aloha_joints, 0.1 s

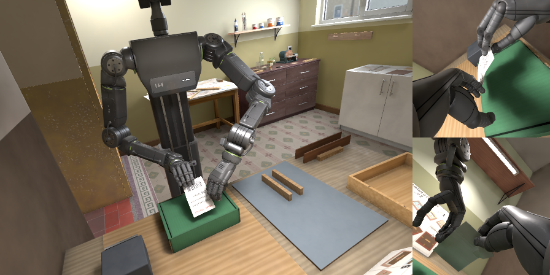R joints -5 19 -47 93 70 51 -60, 458 -69 992, 91 5 -42, 42 2 91, 0, tips 12 38 104, 16 46 105, 3 46 105, -10 40 101, -23 42 92. L joints 47 25 -70 80 72 -49 -29, 502 8 957, -5 -3 -100, -32 95 -1, 38, tips 13 -15 104, 17 -65 105, 3 -65 105, -11 -66 102, -23 -67 92. Torso joints 918. Base. Camera 1050 -178 1442, -86 27 -43, 35 93 -13
[0.819, 0.436, -1.220, 1.394, 1.264, -0.857, -0.502, 0.47, 0.013, -0.015, 0.104, 0.017, -0.065, 0.105, 0.003, -0.065, 0.105, -0.011, -0.066, 0.102, -0.023, -0.067, 0.092, -0.079, 0.333, -0.825, 1.616, 1.229, 0.889, -1.045, 0.00, 0.012, 0.038, 0.104, 0.016, 0.046, 0.105, 0.003, 0.046, 0.105, -0.010, 0.040, 0.101, -0.023, 0.042, 0.092, 0.918, 0.000, 0.000, 0.000]

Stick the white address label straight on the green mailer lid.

[0.819, 0.436, -1.220, 1.394, 1.264, -0.857, -0.502, 0.47, 0.012, -0.014, 0.104, 0.017, -0.065, 0.105, 0.003, -0.065, 0.106, -0.011, -0.065, 0.102, -0.023, -0.067, 0.092, -0.079, 0.333, -0.825, 1.617, 1.229, 0.889, -1.045, 0.00, 0.015, 0.053, 0.097, 0.016, 0.035, 0.100, 0.003, 0.040, 0.102, -0.010, 0.041, 0.101, -0.024, 0.042, 0.092, 0.918, 0.000, 0.000, 0.000]
